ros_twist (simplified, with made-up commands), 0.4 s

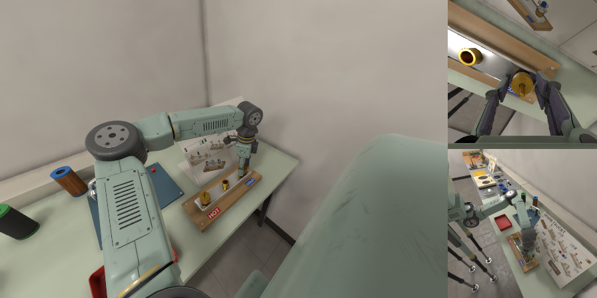R 493 -419 72, 0 0 -100, 48 -88 0, 50. Base. Camera 219 -58 535, 57 -53 -63, -68 -74 0

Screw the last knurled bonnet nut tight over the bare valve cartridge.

twist: {linear: {x: 0.000, y: 0.000, z: 0.000}, angular: {x: 0.00, y: 0.00, z: 0.01}}
gripper: {position: 0.028}
cmd_vel: {linear: {x: 0.000, y: 0.000}, angular: {z: 0.000}}
